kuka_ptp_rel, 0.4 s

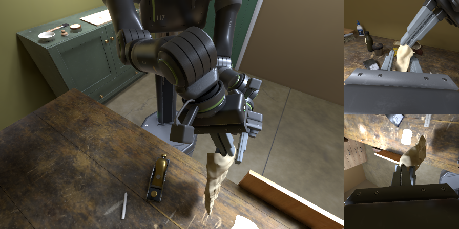R joints 73 2 46 30 -91 54, 753 -18 310, 27 42 -87, -46 -73 -50, 2. L joints 38 -8 79 28 -40 -29, 748 -2 274, 83 -52 -17, -53 -85 0, 35. Torso joints 831. Camera 912 -171 618, -66 14 -74, 19 98 2

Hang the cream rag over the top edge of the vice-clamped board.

R: GRIP(0.0)
L: PTP_REL {A1 0.10, A2 0.01, A3 -0.22, A4 0.04, A5 0.13, A6 -0.04}
L: GRIP(0.0)
